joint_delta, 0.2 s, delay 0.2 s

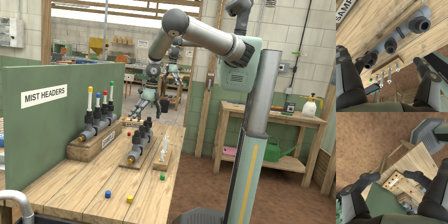R joints 133 69 -131 117 -84 13 -8, 436 -402 283, 1 0 -100, -78 62 0, 47, tips 0 -33 129, 23 103 129, 0 31 130, -23 103 129. L joints 109 38 -124 117 -64 3 -147, 457 198 172, -1 0 -100, -66 -75 0, 100, tips 0 61 145, 23 -99 132, 0 -57 147, -23 -103 129. Torso joints 815. Base. Camera 238 1387 483, 10 -97 -22, -98 -13 12

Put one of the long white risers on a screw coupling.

R499500500500501499500499t500500500i500500500m500500500r500500500 L505602508596451464930474t500489500i500497497m500517499r500500501 B500500500
